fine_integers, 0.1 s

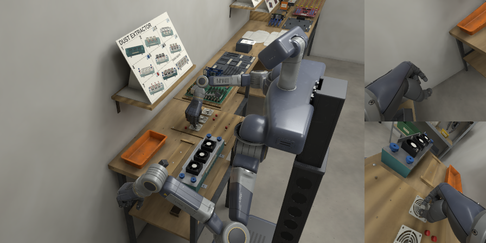R 482 -221 32, 0 0 -100, 0 100 0, 3, tips 15 32 124, 16 56 126, 6 44 69, -10 40 61, -21 40 55. L 418 464 153, -1 0 -100, -100 1 1, 11, tips 15 -29 125, 15 -65 126, 7 -44 74, -10 -40 66, -21 -39 60. Base. Camera -69 1030 1064, 36 -72 -59, -90 -45 -1
48153,-22095,3192,60,31395,-73,331,1475,3163,12449,1592,5626,12581,633,4362,6891,-984,4047,6093,-2085,3999,5512,41849,46438,15308,22105,-22294,-116,1070,1547,-2877,12458,1529,-6534,12588,660,-4361,7380,-1003,-4002,6612,-2140,-3894,5954,0,0,0

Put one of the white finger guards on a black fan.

47475,-20565,5534,63,31392,-73,0,1592,4579,12053,1798,4217,12068,633,4362,6591,-987,4044,5881,-2085,3999,5312,41839,46448,15315,22105,-22295,-115,1019,1605,-2885,12442,1515,-6522,12583,654,-4383,7400,-1007,-3993,6613,-2067,-3908,5958,-1,5,3
